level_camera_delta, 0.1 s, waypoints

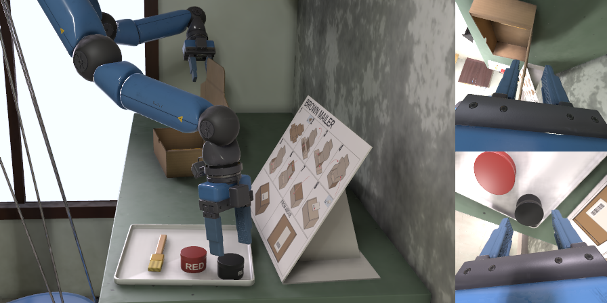R 17 525 1096, 12 99 -12, 70 0 71, 64. L -71 378 1972, 15 73 -67, 96 4 26, 38. Base. Camera 593, 1 30 95, 100 -2 0

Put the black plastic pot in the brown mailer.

R501500501500500500500 L500500500 B500501500
